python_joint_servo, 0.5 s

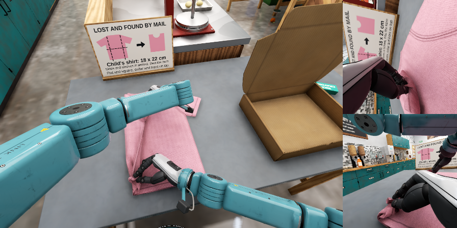R joints 24 28 -73 107 -8 -11 89, 314 100 30, -15 83 -54, 89 35 29, 0, tips 15 37 125, 21 50 126, 3 47 124. L joints 70 -7 -85 47 15 -94 59, 587 100 37, -11 60 -79, -98 -21 -3, 0, tips 15 -36 125, 22 -49 125, 5 -49 126. Torso joints 308. Base. Head 0 52. Camera 143 0 556, 62 0 -79, 0 -100 0
right.servo_j([0.423, 0.497, -1.267, 1.862, -0.143, -0.194, 1.552])
right.gripper.move(0.000)
right.move_thumb(0.015, 0.037, 0.125)
right.move_index(0.021, 0.050, 0.126)
right.move_middle(0.003, 0.047, 0.124)
left.servo_j([1.214, -0.114, -1.485, 0.820, 0.254, -1.644, 1.025])
left.gripper.move(0.000)
left.move_thumb(0.015, -0.036, 0.125)
left.move_index(0.022, -0.049, 0.125)
left.move_middle(0.005, -0.049, 0.126)
torso.move(0.308)
base.move(0.000, 0.000, 0.000)
head.move(0.001, 0.908)

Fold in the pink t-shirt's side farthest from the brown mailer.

right.servo_j([0.424, 0.528, -1.262, 1.874, -0.134, -0.176, 1.554])
right.gripper.move(0.040)
right.move_thumb(0.015, 0.020, 0.125)
right.move_index(0.021, 0.074, 0.125)
right.move_middle(0.004, 0.073, 0.125)
left.servo_j([1.217, -0.132, -1.473, 0.793, 0.258, -1.628, 1.024])
left.gripper.move(0.040)
left.move_thumb(0.015, -0.020, 0.124)
left.move_index(0.021, -0.074, 0.125)
left.move_middle(0.004, -0.073, 0.125)
